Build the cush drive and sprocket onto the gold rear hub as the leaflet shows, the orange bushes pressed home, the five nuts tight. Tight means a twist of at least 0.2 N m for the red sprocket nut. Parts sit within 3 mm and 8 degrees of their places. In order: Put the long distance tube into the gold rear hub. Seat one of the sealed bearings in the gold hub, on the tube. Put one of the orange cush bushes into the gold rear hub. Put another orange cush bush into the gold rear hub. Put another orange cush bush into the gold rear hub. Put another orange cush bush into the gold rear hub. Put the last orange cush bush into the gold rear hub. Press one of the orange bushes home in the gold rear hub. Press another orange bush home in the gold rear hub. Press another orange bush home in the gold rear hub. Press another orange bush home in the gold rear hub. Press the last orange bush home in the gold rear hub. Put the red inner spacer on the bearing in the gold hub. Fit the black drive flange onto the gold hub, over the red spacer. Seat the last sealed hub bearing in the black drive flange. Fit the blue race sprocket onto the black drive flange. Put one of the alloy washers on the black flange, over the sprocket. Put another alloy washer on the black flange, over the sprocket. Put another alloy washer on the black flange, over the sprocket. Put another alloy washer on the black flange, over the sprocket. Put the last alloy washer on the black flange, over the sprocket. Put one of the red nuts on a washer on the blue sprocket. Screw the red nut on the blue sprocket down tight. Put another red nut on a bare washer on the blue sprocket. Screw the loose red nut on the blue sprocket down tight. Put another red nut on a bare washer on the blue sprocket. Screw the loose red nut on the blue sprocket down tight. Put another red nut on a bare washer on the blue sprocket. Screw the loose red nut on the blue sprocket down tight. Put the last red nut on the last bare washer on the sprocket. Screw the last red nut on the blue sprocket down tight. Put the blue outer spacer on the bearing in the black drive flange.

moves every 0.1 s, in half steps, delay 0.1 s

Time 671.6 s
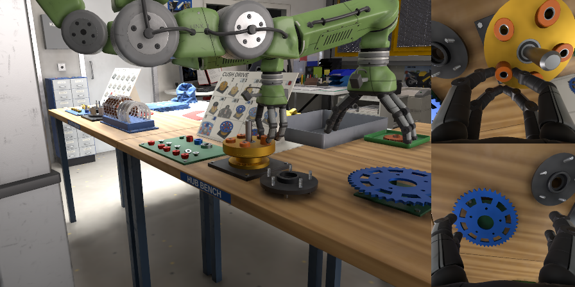C515 R582545437500600500428500570126t518415640i518585640m482585640r482415640e508489412 L537558493500600500469500595024t519521646i518481646m482495646r482506646e461493479

L494502498
hold
hold
hold
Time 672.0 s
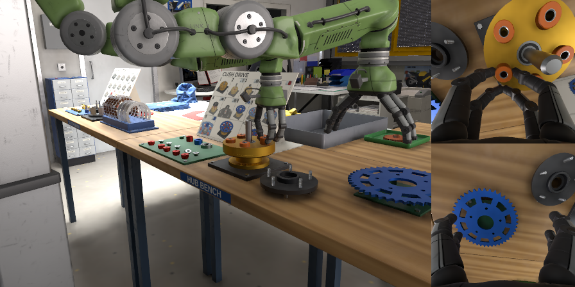C515 R582545437500600500428500570126t518415640i518585640m482585640r482415640e508489412 L536558493500600500469500595024t519521646i518481646m482495646r482506646e460493479

Lt500494498i500508498m500508497r500492497
Lt500499500i500501500m500501500r500499500
Lt500501500i500499500m500499500r500501500
Lt500502500i500499500m500498500r500502500
